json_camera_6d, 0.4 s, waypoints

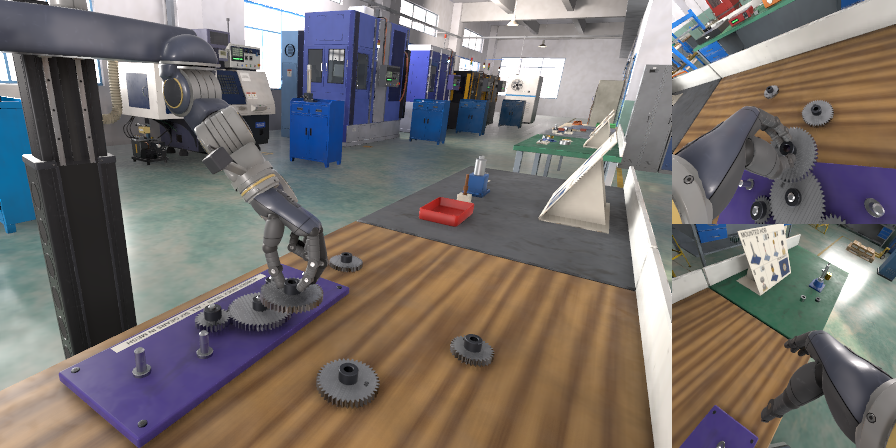R -354 -39 296, 29 91 28, -38 38 -84, 96, tips 15 -12 123, 21 106 124, 4 106 125, -13 107 122, -28 104 102. L -65 84 598, -6 99 12, -99 -7 8, 17, tips 16 -31 124, 23 -63 125, 6 -63 125, -10 -43 56, -22 -42 51. Base. Camera 379, 5 -94 -33
{"right": {"position": [-0.354, -0.039, 0.296], "rotation": [0.878, -0.134, -0.460, -0.383, 0.381, -0.842], "gripper": 0.096, "thumb": [0.015, -0.012, 0.123], "index": [0.021, 0.106, 0.124], "middle": [0.004, 0.106, 0.125], "ring": [-0.013, 0.107, 0.122], "little": [-0.028, 0.104, 0.102]}, "left": {"position": [-0.065, 0.084, 0.598], "rotation": [-0.087, 0.116, -0.989, -0.994, -0.073, 0.079], "gripper": 0.017, "thumb": [0.016, -0.031, 0.124], "index": [0.023, -0.063, 0.125], "middle": [0.006, -0.063, 0.125], "ring": [-0.010, -0.043, 0.056], "little": [-0.022, -0.042, 0.051]}, "base": [0.000, 0.000, 0.000]}

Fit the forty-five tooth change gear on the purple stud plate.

{"right": {"position": [-0.354, -0.039, 0.296], "rotation": [0.878, -0.136, -0.460, -0.382, 0.381, -0.842], "gripper": 0.096, "thumb": [0.015, -0.012, 0.123], "index": [0.021, 0.106, 0.124], "middle": [0.004, 0.106, 0.125], "ring": [-0.013, 0.107, 0.122], "little": [-0.028, 0.104, 0.102]}, "left": {"position": [-0.148, 0.097, 0.552], "rotation": [-0.229, 0.107, -0.968, -0.969, -0.121, 0.216], "gripper": 0.002, "thumb": [0.017, -0.053, 0.115], "index": [0.022, -0.053, 0.122], "middle": [0.006, -0.052, 0.120], "ring": [-0.011, -0.044, 0.055], "little": [-0.022, -0.042, 0.051]}, "base": [0.000, 0.000, 0.000]}
